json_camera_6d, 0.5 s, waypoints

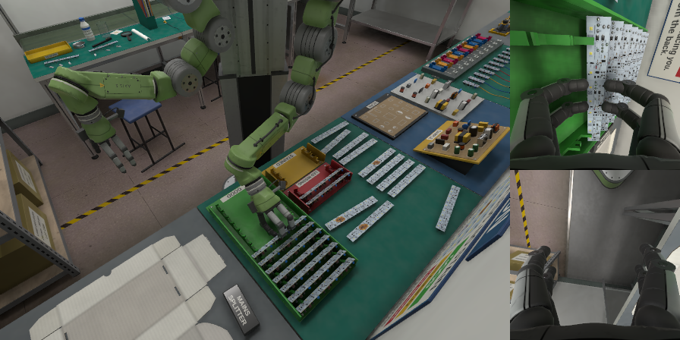R -453 -45 854, 4 67 74, 78 44 -44, 126, tips 18 -74 147, 18 74 147, -18 74 147, -18 -74 147. L 84 189 780, 50 86 7, 38 -15 -91, 19, tips 18 19 130, 18 -16 130, -18 -16 130, -18 18 130. Base. Camera 736, -4 -67 -74
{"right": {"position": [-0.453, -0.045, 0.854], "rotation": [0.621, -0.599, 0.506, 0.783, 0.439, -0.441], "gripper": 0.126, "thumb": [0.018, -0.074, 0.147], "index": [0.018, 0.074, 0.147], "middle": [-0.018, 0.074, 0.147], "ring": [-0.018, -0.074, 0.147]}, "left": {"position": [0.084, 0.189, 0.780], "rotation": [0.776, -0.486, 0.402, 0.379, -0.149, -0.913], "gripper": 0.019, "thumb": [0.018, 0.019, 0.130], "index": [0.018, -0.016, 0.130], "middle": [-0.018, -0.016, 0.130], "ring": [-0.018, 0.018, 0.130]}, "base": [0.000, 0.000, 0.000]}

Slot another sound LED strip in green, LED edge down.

{"right": {"position": [-0.453, -0.045, 0.854], "rotation": [0.621, -0.599, 0.506, 0.783, 0.439, -0.441], "gripper": 0.126, "thumb": [0.018, -0.074, 0.147], "index": [0.018, 0.074, 0.147], "middle": [-0.018, 0.074, 0.147], "ring": [-0.018, -0.074, 0.147]}, "left": {"position": [0.084, 0.188, 0.781], "rotation": [0.775, -0.489, 0.400, 0.379, -0.147, -0.914], "gripper": 0.022, "thumb": [0.018, 0.021, 0.130], "index": [0.018, -0.018, 0.130], "middle": [-0.018, -0.018, 0.130], "ring": [-0.018, 0.020, 0.131]}, "base": [0.000, 0.000, 0.000]}
